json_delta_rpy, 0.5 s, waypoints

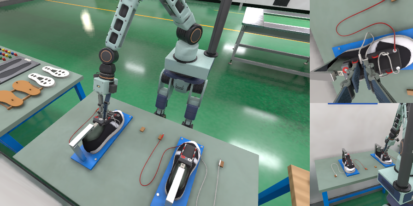R 564 -226 132, 45 -1 -89, -89 2 -45, 12. Base. Camera 892 206 698, -64 -30 -71, -44 90 2

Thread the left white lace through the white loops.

{"arm": {"position": {"x": -9.6, "y": -3.8, "z": 18.1}}}
